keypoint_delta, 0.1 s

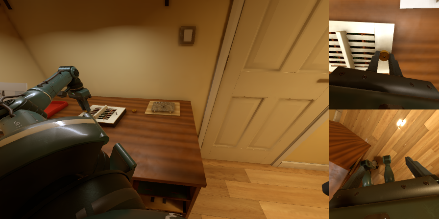R 365 247 48, 0 100 0, 71 0 -71, 110. L -465 359 539, 0 100 -1, -94 0 33, 25. Base. Head 45 34. Camera 414, 0 56 83, 100 0 0

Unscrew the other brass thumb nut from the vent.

R500500500 L500501500496500514504500486 B500500500
